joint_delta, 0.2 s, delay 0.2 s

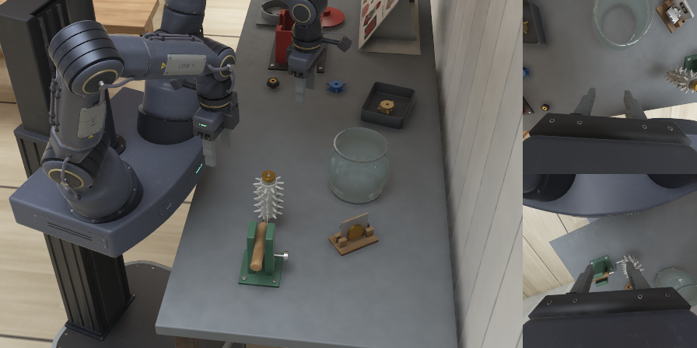R joints -11 25 44 120 -32 63 75, 272 -12 265, 0 0 -100, 0 100 0, 60. L joints -17 6 -28 120 -21 53 2, 345 297 239, 1 0 -100, 0 -100 0, 52. Torso joints 540. Base. Camera 855 -1061 1250, -31 68 -66, 91 41 -1

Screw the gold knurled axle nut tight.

done
